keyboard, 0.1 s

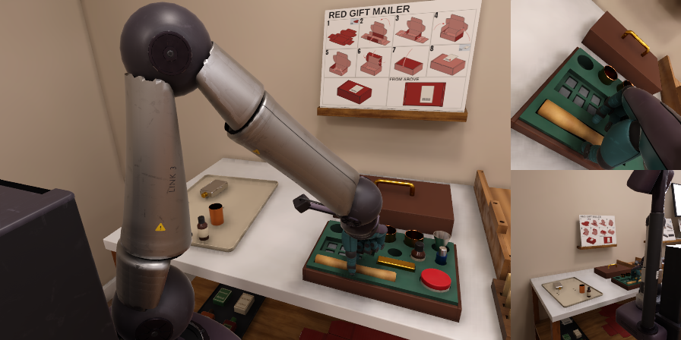R 180 464 574, 0 100 1, 45 0 90, 18, tips 15 24 124, 16 70 125, 6 43 73, -10 40 64, -21 39 59. Base. Camera 521, -3 39 92, 100 7 0

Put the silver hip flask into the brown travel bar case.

> r3 little 0 0 1
